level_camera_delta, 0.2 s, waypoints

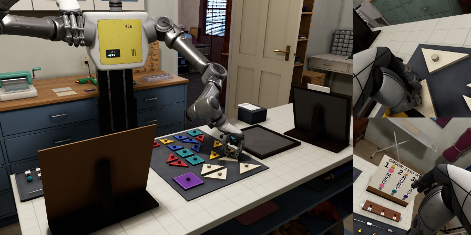R -338 105 1021, 0 100 0, 39 0 -92, 104, tips 9 -10 133, 25 112 135, 7 113 135, -11 113 131. L 236 574 1080, 0 100 0, -100 0 3, 7, tips 16 -36 134, 26 -59 136, 7 -60 135, -11 -44 70. Base. Camera 1423, 0 35 94, 100 0 0

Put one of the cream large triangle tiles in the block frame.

R501500500 L503478507500499500493t501491497i498506498m500502499r500500496 B500500500
